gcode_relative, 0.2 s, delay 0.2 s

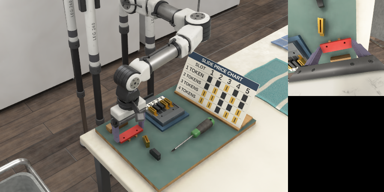R 702 -299 44, 0 0 -100, 14 -99 0, 95. Camera 1483 -721 915, -66 41 -63, 52 85 0

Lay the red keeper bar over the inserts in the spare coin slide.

G91 G1 X0.0 Y1.8 Z15.1 A0.0 B0.0 C0.0 S85.3
